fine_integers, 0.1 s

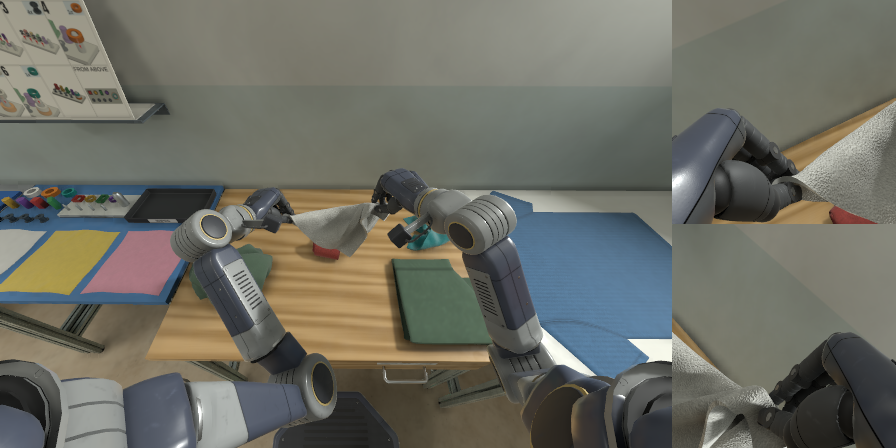R 507 -98 468, 45 22 -87, 78 39 50, 0, tips 23 36 125, 21 56 127, 5 45 124, -13 46 122, -28 49 110. L 513 117 413, 32 -36 -88, -93 6 -36, 0, tips 16 -40 125, 22 -51 126, 3 -49 126, -13 -47 122, -28 -49 109. Base. Head 0 49. Camera 111 -1 846, 66 0 -75, 0 -100 0
50724,-9845,46783,14755,23788,6342,0,2309,3622,12451,2080,5560,12708,466,4483,12427,-1289,4647,12202,-2783,4920,10965,51262,11703,41299,-20112,22851,-7686,0,1570,-4027,12519,2208,-5068,12581,331,-4852,12576,-1263,-4684,12190,-2797,-4938,10922,0,0,0,17,8517

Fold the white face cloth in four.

50730,-10391,45819,14475,24025,6405,0,1980,7156,10611,1877,2856,11484,460,3747,11968,-1289,4646,12202,-2775,4917,10965,50669,11802,42791,-19182,23076,-6197,0,1981,-7798,10534,1874,-2898,11548,545,-3789,12017,-1264,-4682,12192,-2755,-4990,10918,-19,-5,-1,6,8517
